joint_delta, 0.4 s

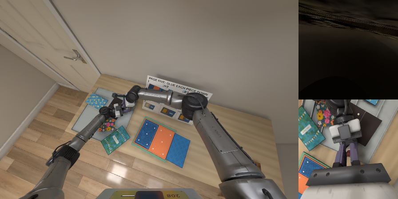R joints 65 0 -98 68 91 -47 -42, 479 177 129, -12 54 -83, 98 22 0, 14. L joints 17 33 -42 72 -48 49 -109, 483 166 50, 29 -93 -21, 96 30 0, 31. Torso joints 536. Base. Head 0 66. Camera 220 0 802, 41 0 -91, 0 -100 0

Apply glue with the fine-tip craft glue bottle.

R492497500490499503492496 L500500500500500500501469 B500500500
